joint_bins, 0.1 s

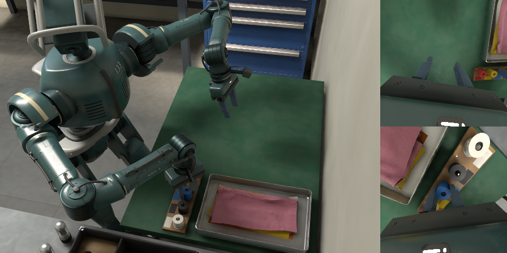R joints 84 19 -88 95 84 -90 95, 440 -23 39, 0 0 -100, -33 -94 0, 30. L joints 106 68 -92 127 -92 90 -111, 402 269 153, 26 4 -96, 18 -98 1, 54. Torso joints 328. Base. Camera 967 -572 1076, -47 53 -70, 78 62 -6

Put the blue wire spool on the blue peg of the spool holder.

127 128 128 128 127 129 128 62 128 128 128 128 128 128 128 125 128 128 128 128
